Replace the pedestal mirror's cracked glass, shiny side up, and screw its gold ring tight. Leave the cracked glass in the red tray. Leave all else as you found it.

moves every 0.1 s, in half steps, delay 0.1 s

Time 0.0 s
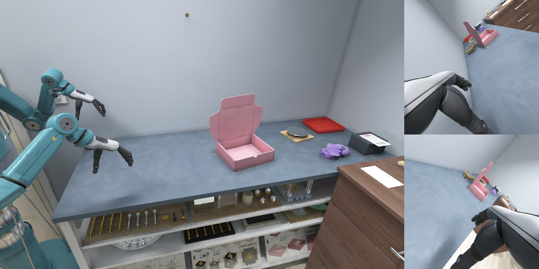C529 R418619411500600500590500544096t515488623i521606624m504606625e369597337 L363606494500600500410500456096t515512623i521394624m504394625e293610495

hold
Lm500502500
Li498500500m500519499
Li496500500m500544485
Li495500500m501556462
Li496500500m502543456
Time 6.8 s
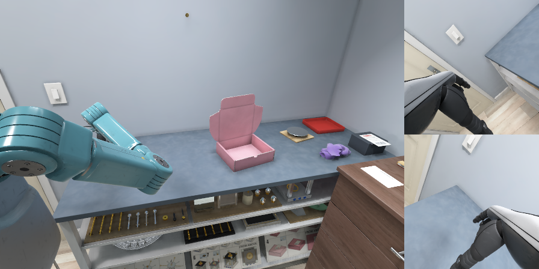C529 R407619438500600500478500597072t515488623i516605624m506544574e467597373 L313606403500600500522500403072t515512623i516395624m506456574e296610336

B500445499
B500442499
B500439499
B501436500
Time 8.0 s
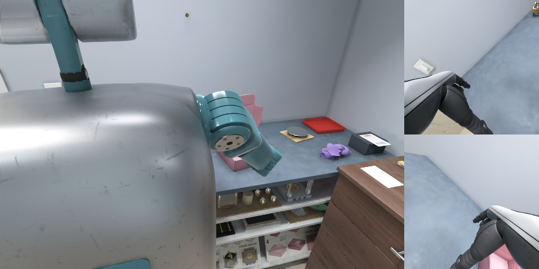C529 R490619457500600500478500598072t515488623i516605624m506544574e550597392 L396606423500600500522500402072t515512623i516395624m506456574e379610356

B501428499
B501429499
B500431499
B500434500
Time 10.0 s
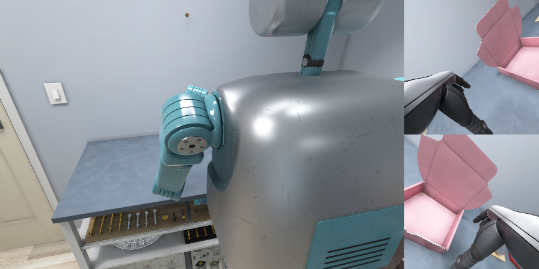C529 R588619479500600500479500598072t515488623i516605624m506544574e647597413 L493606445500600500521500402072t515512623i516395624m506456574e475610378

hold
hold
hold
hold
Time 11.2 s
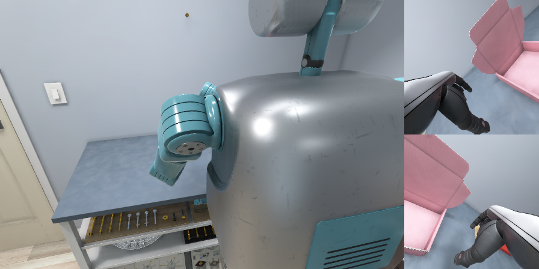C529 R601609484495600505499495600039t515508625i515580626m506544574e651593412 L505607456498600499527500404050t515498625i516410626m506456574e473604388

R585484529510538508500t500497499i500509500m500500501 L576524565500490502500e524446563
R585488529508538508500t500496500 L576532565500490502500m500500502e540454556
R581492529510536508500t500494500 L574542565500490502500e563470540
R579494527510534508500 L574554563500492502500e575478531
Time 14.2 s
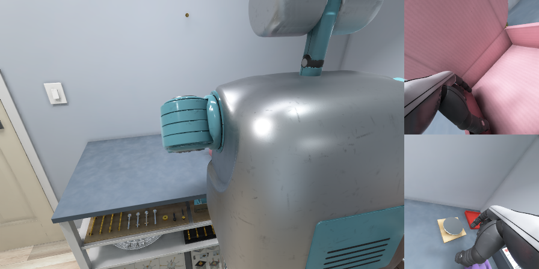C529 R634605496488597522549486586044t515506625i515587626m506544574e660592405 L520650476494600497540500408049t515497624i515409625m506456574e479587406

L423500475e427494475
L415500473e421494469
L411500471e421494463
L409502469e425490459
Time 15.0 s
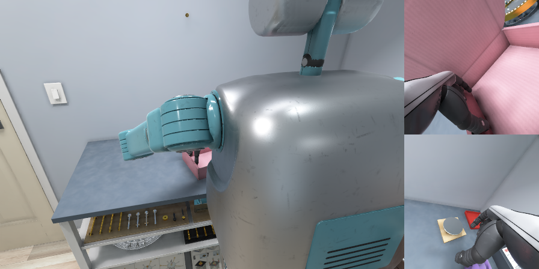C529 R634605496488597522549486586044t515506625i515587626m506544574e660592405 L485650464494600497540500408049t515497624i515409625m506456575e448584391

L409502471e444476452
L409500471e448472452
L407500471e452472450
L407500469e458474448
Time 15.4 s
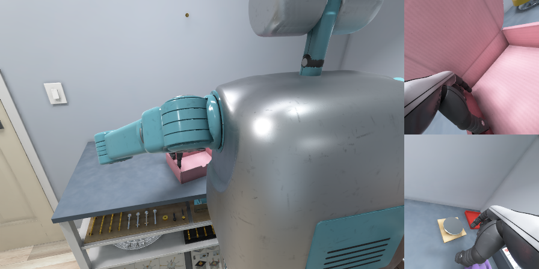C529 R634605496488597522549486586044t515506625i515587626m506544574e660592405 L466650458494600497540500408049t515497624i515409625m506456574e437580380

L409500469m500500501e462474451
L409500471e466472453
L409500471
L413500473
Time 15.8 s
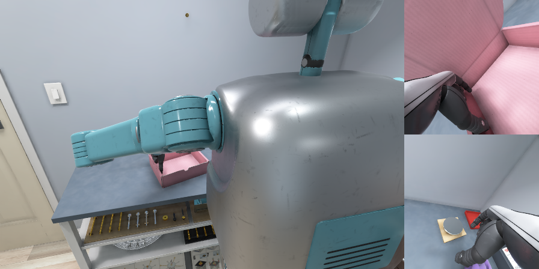C529 R634605496488597522549486586044t515506625i515587626m506544574e660592405 L449650452494600497540500408049t515497624i515409625m506456574e428574370

L419500473
L429500475
L439500480
L451500484
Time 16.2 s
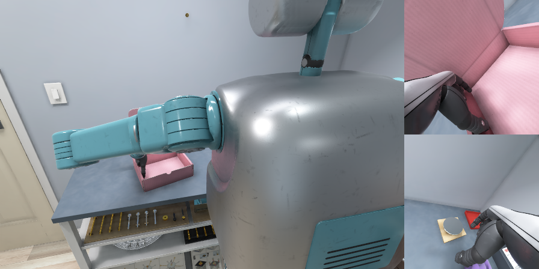C529 R634605496488597522549486586044t515506625i515587626m506544574e660592405 L429650446494600497540500408049t515497624i515409625m506456575e424570361

L458500486
L470500489
R500498500 L480500493
R500494500 L498494500
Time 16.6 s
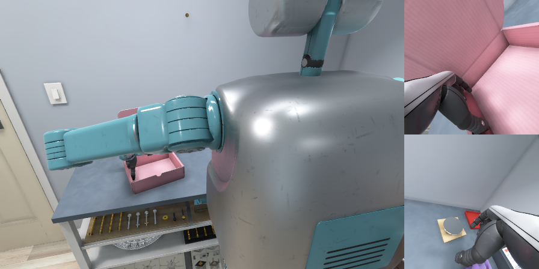C529 R634605496488597522549486586044t515506625i515587626m506544574e660592405 L420650443494600497540500408049t515497624i515409625m506456575e422567358

R500488500 L510486504
R502478500500502500500 L516472507
R504472500498504500500 L514456503
R508466502498508500500 L512434498
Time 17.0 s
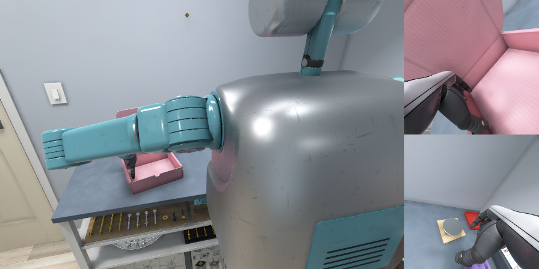C529 R634603496488597522549486586044t515506625i515587626m506544574e660591406 L421648443494600497540500408049t515497624i515409625m506456575e422566358

R512462502498512500500 L514416499
R518462503498518502500 L514402501e489458484
R520466503498520502500 L516392505500500498500e490458488
R522470505498522502500 L526390509500502494500
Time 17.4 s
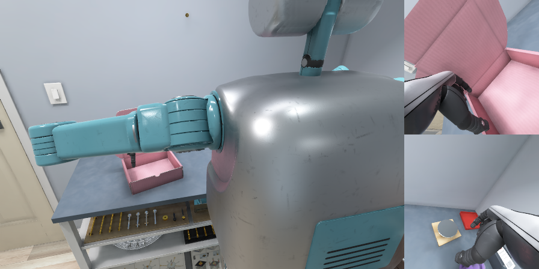C529 R636595496490597522556487582044t515506625i515587626m506544574e659588410 L424631443494600497540500408049t515497624i515409625m506456575e420560354

R524472505498526502500 L538396511502504492500
R528474505496528502500 L549402516502504492500
R530478505496530502500 L561408520502504490500
R534482505496534502500 L573416525503506486500
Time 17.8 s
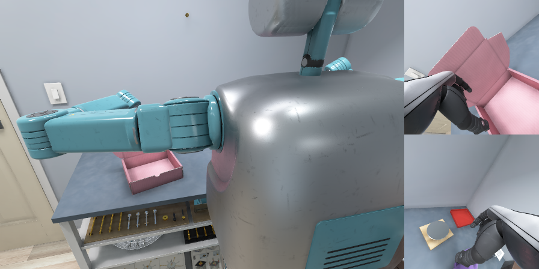C529 R641589497492597522570490570044t515506625i515587626m506544574e657585416 L432609445498600499538500408049t515497624i515409625m506456575e419554354

R536484505496536504500 L581426527505506486500
R534486505496534504500 L587436527505506484500
R532488507496532502500 L591446529505508484500e512494550
R530492507496530502500 L595454532505508482500e516490557
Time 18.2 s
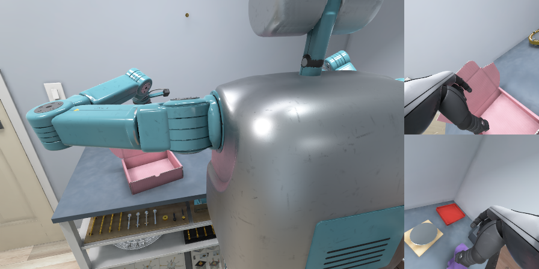C529 R649585498495598520586494551044t515506625i515587626m506544574e654582421 L449592451508600502534499406049t515497624i515409625m506456575e420552362

R528494505498526502500 L599460532505508482500
R524496503498524502500e497482514 L601466532507508482500
R520494505498522500500e518464507 L603472532507508482500
R518496505498518500500e528454503 L601480532507506482500
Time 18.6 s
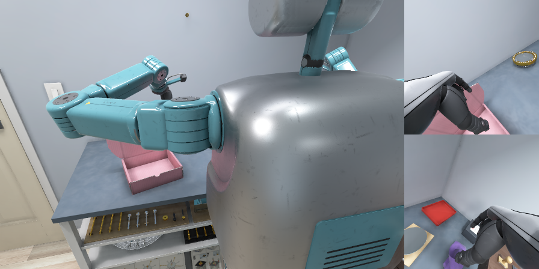C529 R654584499497598519594496535044t515506625i515587626m506544574e652578425 L467584457519598504529499404049t515497624i515409625m506456575e424551374

R518498503498516502500e526458501 L595484532505506482500
R516500501498514502500e516470501 L581488527505506484500
R512500500498512502500e508480502 L567494522504506488500
R508500502500508502500e506486502 L547498516504504492500
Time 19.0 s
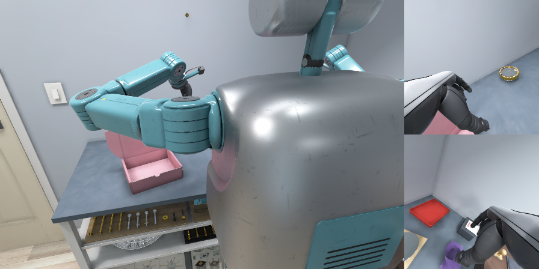C529 R658583500499598518598497521044t515506625i515587626m506544574e657570425 L490580464532594507524499403049t515497624i515409625m506456575e431553386

R506500502e506490500 L532500509502502494500
R504498500500502500500
L504500500
hold
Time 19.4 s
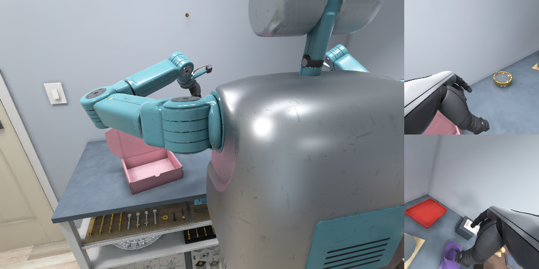C529 R660583500499598517599498517044t515506625i515587626m506544574e658568425 L498579467536593508522500402049t515497624i515409625m506456575e434554390

hold
hold
Re506492498
R498500500e516476495
Re522464493
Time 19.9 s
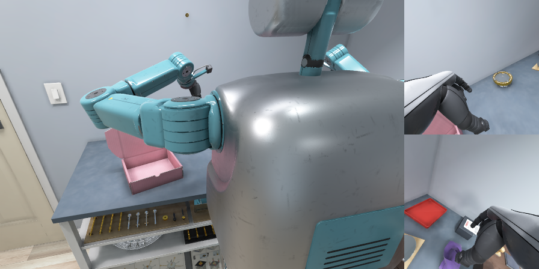C529 R660583500499598517599498517044t515506625i515587626m506544574e658567425 L498579467536593508522500402049t515497624i515409625m506456575e434554390

Re522460493
Re520460493
Re518462493
Re516462493
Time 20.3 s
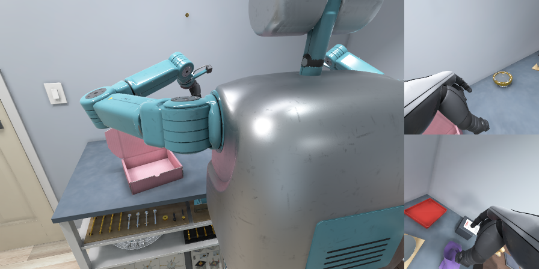C529 R659583500499598517599498517044t515506625i515587626m506544574e662559424 L498579467536593508522500402049t515497624i515409625m506456575e434554390

Re512460496
Re510466494
Re508464496
Re508464494
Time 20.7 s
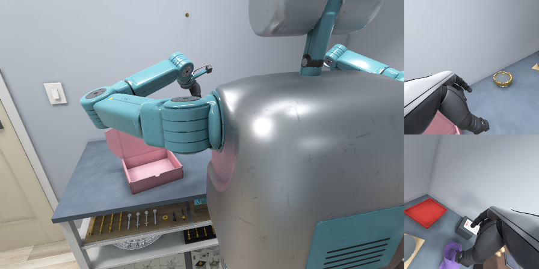C529 R659583500499598517599498517044t515506625i515587626m506544574e665552423 L498579467536593508522500402049t515497624i515409625m506456575e433554390

Re506468494
Re502468498
hold
hold
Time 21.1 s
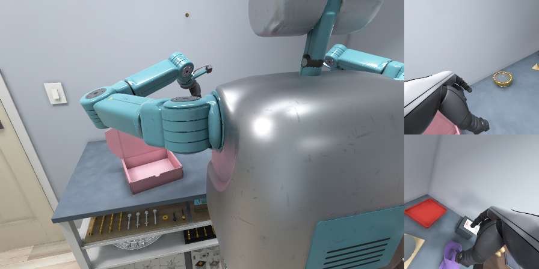C529 R659583500499598517599498517044t515506625i515587626m506544574e666545422 L498579467536593508522500402049t515497624i515409625m506456575e434554390

hold
hold
hold
hold
B504495501
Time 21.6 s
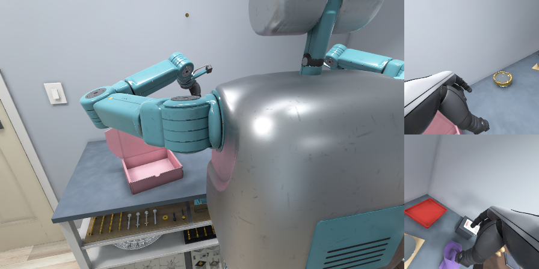C529 R659583500499598517599498517044t515506625i515587626m506544574e666544422 L498579467536593508522500402049t515497624i515409625m506456575e434554390

B511486502
B519475504
B527465506
B532457507
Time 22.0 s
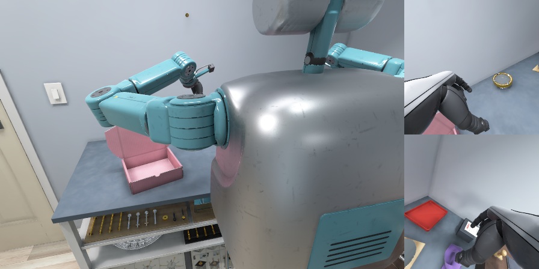C529 R663583506499598518598498517044t515506625i515587626m506544574e670544428 L501579471537593509523500403049t515497624i515409625m506456575e438554394

B535453508
B537452508
B536453508
B533456507
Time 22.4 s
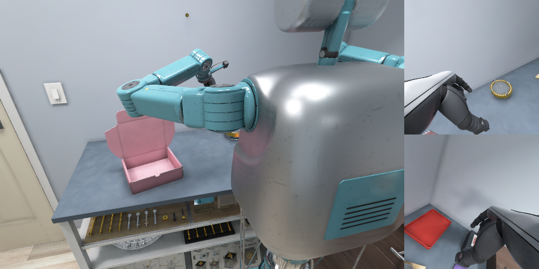C529 R674583525498598517598498519044t515506625i515587626m506544574e684544450 L513579487536593509525500403049t515497624i515409625m506456575e453554410

B528463506
B522471505
B514481503
B506492501
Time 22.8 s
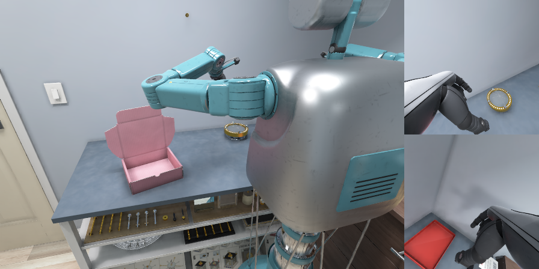C529 R686583547498599517598498521044t515506625i515587626m506544574e696544468 L526580505536593510527500404049t515497624i515409625m506456575e465554425

hold
hold
hold
hold
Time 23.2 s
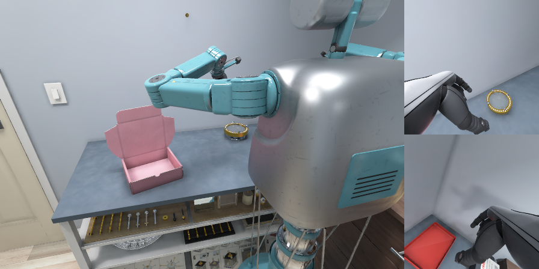C529 R686583548498598517598498522044t515506625i515587626m506544574e697544470 L526579506536593510527500404049t515497624i515409625m506456575e467554426

L502500502
hold
hold
hold
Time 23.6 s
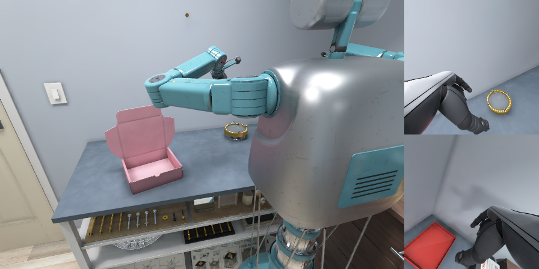C529 R687583548498598517598498522044t515506625i515587626m506544574e697544470 L527579506536593510527500404049t515497624i515409625m506456575e467554426

hold
R500502500 L500502500
R500510500e500520502 L500510500e502522504
R500522500e500542504 L500522500e504544506
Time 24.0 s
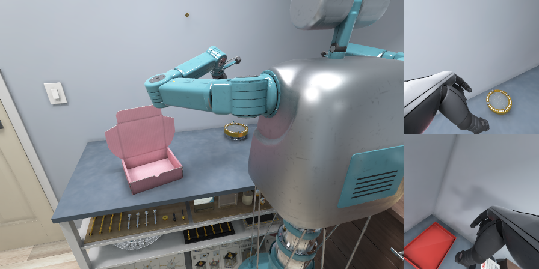C529 R687583548498598517598498522044t515506625i515587626m506544574e698544470 L527580507536593510527500404049t515497624i515409625m506456575e467554426

R500534502e500556506 L500534502e504558508
R500542502e500560506 L500542502e502562508
R500552500e500566506 L500552500e502568508
R500554500e500564506 L500554502e502568508
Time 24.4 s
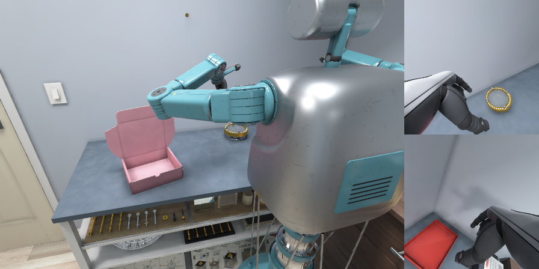C529 R687591548498599517598498522044t515506625i515587626m506544574e698554471 L527588507536593510527500404049t515497624i515409625m506456575e467565428

R500548502e500558506 L500548502498500500500e500560508
R500542502498500500500e500554506 L500544500e500554508
R500540500e502550506 L500538500e498552508
R498542500e502552506 L500542500e498554510
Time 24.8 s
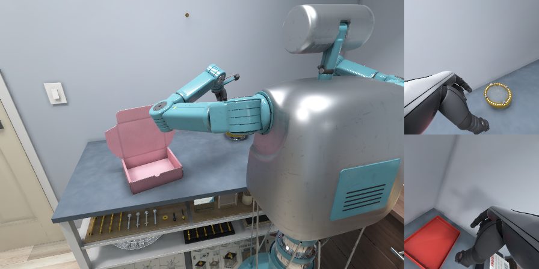C529 R687600549498599517598498522044t515506625i515587626m506544574e698567472 L527597507536593509527499404049t515497624i515409625m506456575e467578429

R500544500e504554504 L500542502e498556510
R500544500e504554504 L500546500e498558510
R500544500e504556504 L500544500e498558510
R500544500e502556506 L500544500e498558510
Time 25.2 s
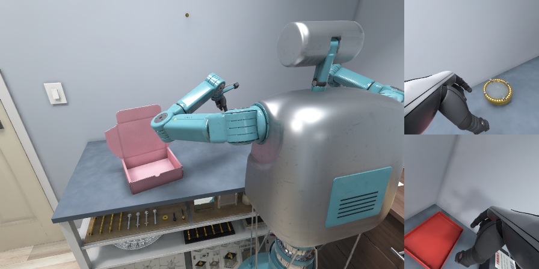C529 R687611549498599516598498522044t515506625i515587626m506544574e698578473 L527607507536593509527499404049t515497624i515409625m506456575e467590431

R500542500e502552506 L500540500e498554512
R500542500e502552506 L500544500e498556510
R500542500e502552504 L500542500e498556510
R500540500e502550504 L500542500e498554512
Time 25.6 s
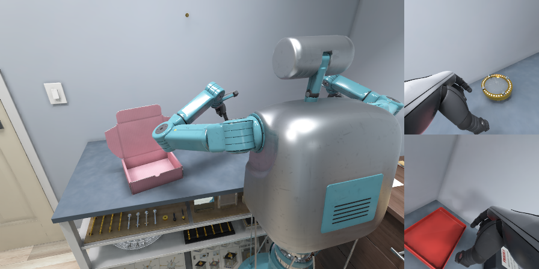C529 R687619549498599516598499522044t515506625i515587626m506544574e699590474 L527615507536593509527499404049t515497624i515409625m506456575e466601434

R500542500e504552504 L500540500e498554512
R500542500e502554504 L500542500e499556514
R500540500e502554504 L502540500e499556514
R502536498e502552504 L500536498e499554514
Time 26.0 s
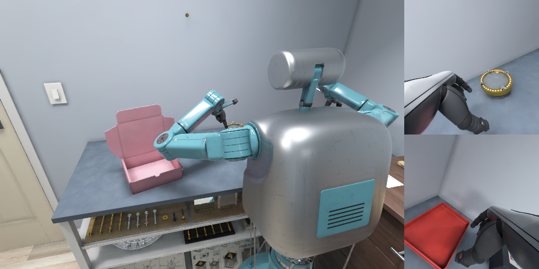C529 R687628549498599516598499522044t515506625i515587626m506544574e700601475 L527625507536593509527499404049t515497624i515409625m506456575e466613436

R500528498502500500500e504544504 L500528498e499550518
R500516500e504528504 L500518498502500500500e503540516
R500506500 Le504524508
R502500498 L500498498
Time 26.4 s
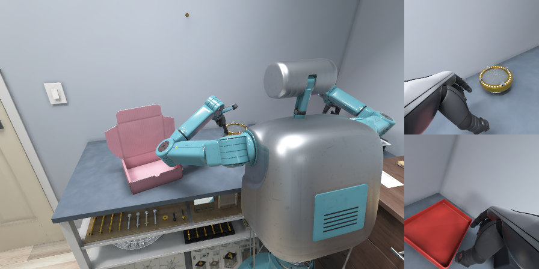C529 R687633549498598517598498522044t515506625i515587626m506544574e700610476 L527630507536593510527500404049t515497624i515409625m506456575e466624439

hold
hold
L500504502
hold
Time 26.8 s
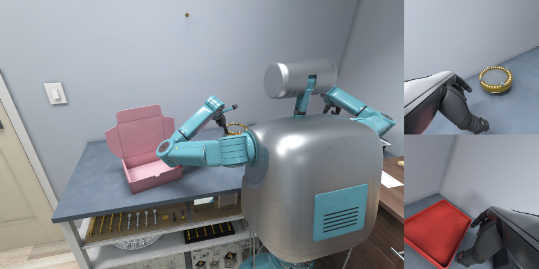C529 R687633548498598517598498522044t515506625i515587626m506544574e701610476 L527630506536593510527500404049t515497624i515409625m506456575e467624439

Re502494500
Re506480498
Re508470496
Re508470494
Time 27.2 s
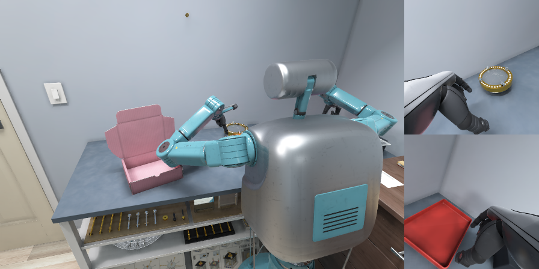C529 R687633548498598517598498522044t515506625i515587626m506544574e701608476 L527630507536593510527500404049t515497624i515409625m506456575e467624440

Re506472496
Re504474498
Re506474494
Re504476496
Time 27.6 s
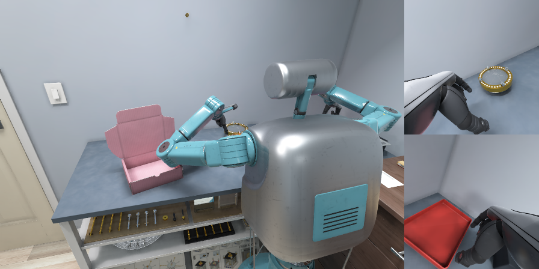C529 R687633548498598517598498522044t515506625i515587626m506544574e703602475 L527630507536593510527500404049t515497624i515409625m506456575e467624440

Re504478496
Re502480498
hold
hold
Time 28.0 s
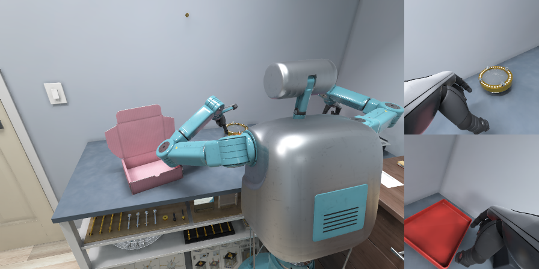C529 R687633548498598517598498522044t515506625i515587626m506544574e703597474 L527630507536593510527500404049t515497624i515409625m506456575e467624440

hold
hold
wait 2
Le488478496
Le474456491
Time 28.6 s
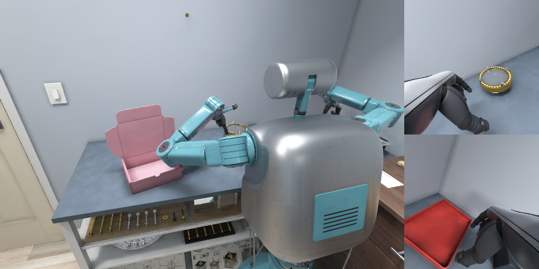C529 R687633548498598517598498522044t515506625i515587626m506544574e703597474 L527630507536593510527500404049t515497624i515409625m506456575e467624440

Le470444489
L500500500e474444489
Le480444489
Le482446489
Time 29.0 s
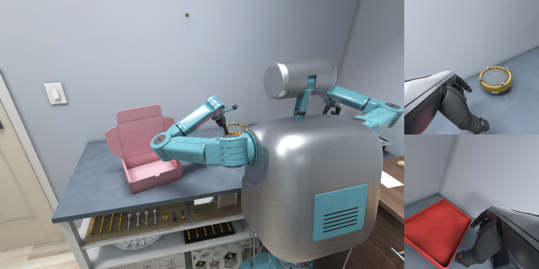C529 R687633548498598517598498522044t515506625i515587626m506544574e703597474 L527630507536593510527500404049t515497624i515409625m506456575e461614438

hold
hold
hold
hold
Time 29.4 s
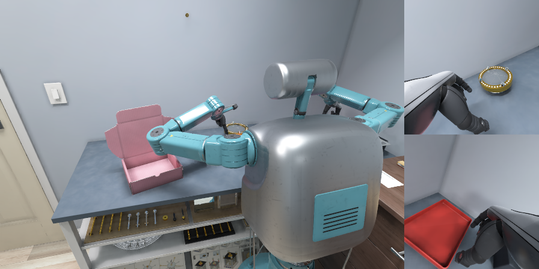C529 R687633548498598517598498522044t515506625i515587626m506544574e703597474 L527630507536593510527500404049t515497624i515409625m506456575e459607436

R506502508498500500500
R513508519494502498500
R519522529492502498500
R523538535490502498500
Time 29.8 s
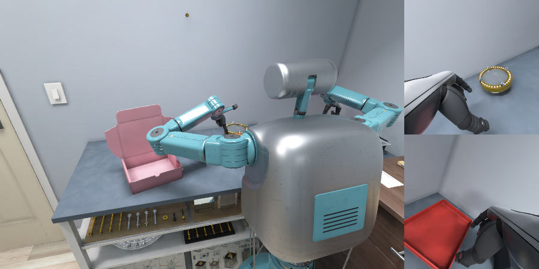C529 R689635551499599515598498521044t515506625i515587626m506544574e702597476 L527630507536593510527500404049t515497624i515409625m506456575e459607436

R521558531492502498500
R515574521494502498500e487514514
R508574510e494512506
R504562502
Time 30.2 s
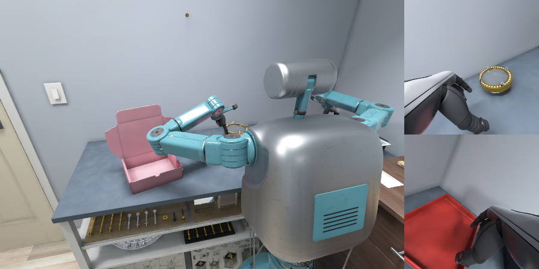C529 R692645556500600509598498520044t515506625i515587626m506544574e699600480 L527630507536593510527500404049t515497624i515409625m506456575e459607436

R502546496
R502530490
R503514482
R503506474
